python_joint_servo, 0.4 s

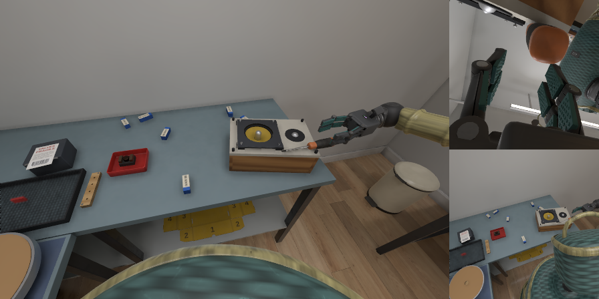R joints 113 72 53 99 0 -83 72, 620 -334 171, -32 94 -12, -94 -33 -6, 56. Torso joints 519. Base. Head 3 46. Camera 131 4 569, 69 4 -72, 6 -100 0
arm.servo_j([1.979, 1.252, 0.932, 1.724, -0.005, -1.449, 1.256])
arm.gripper.move(0.056)
torso.move(0.519)
base.move(0.000, 0.000, 0.000)
head.move(0.058, 0.802)

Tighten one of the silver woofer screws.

arm.servo_j([1.882, 1.264, 0.917, 1.719, 0.063, -1.414, 1.209])
